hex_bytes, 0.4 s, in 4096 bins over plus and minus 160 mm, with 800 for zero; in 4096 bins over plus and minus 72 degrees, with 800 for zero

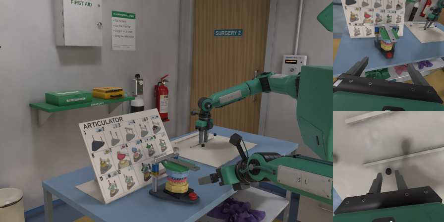R 219 500 1589, 0 100 0, 66 0 75, 35. L 168 384 850, -42 50 76, 88 1 48, 110. Base. Camera 540, 1 21 98, 100 -3 0

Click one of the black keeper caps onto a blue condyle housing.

8078008CC800800800AD5800800800800800800000800800800
